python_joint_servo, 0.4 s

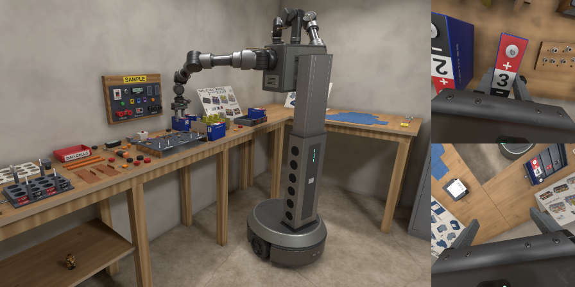R joints 144 24 -136 86 -77 49 137, 535 -307 1333, 0 0 -100, 0 100 0, 110. L joints 93 56 -124 67 -61 13 120, 518 579 932, 0 0 -100, -26 97 0, 40. Torso joints 841. Base. Camera -1148 1289 1321, 82 -49 -30, -52 -86 0
right.servo_j([2.520, 0.416, -2.377, 1.505, -1.351, 0.855, 2.396])
right.gripper.move(0.110)
left.servo_j([1.617, 0.975, -2.168, 1.178, -1.058, 0.232, 2.089])
left.gripper.move(0.040)
torso.move(0.841)
base.move(0.000, 0.000, 0.000)

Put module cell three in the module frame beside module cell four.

right.servo_j([2.521, 0.418, -2.376, 1.508, -1.351, 0.854, 2.398])
left.servo_j([1.648, 0.985, -2.165, 1.196, -1.088, 0.231, 2.087])
left.gripper.move(0.000)
